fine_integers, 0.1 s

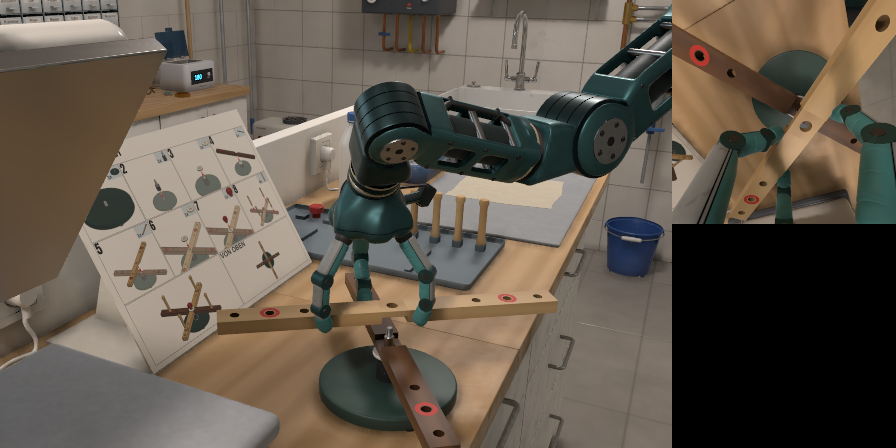R 260 504 116, 0 1 -100, -87 49 0, 75, tips 0 -9 150, 56 32 153, -56 32 153. Base. Camera -286 1013 481, 72 -61 -33, -64 -77 1
26010,50373,11621,-15798,27060,111,7530,0,-949,15037,5560,3210,15308,-5556,3208,15301,0,0,0

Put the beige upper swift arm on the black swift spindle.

26052,50521,11105,-15872,27190,305,6040,0,157,14421,5103,2935,15359,-5004,2935,15362,7,-1,-3
